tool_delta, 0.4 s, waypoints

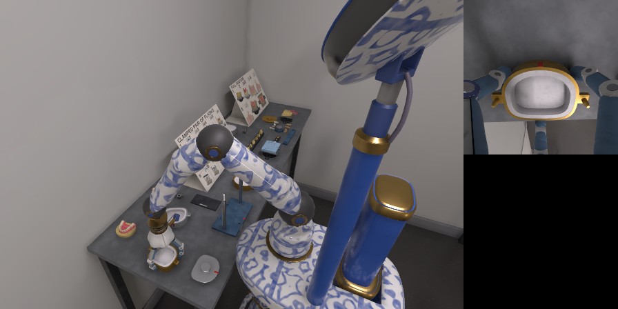R -248 878 596, -1 100 -1, 53 0 -85, 92, tips 0 -53 147, 46 26 147, -48 28 147. Base. Camera 902, 0 58 82, 100 0 0

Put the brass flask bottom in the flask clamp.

R500500495501501501483t500525495i467482492m535480491 B500500500
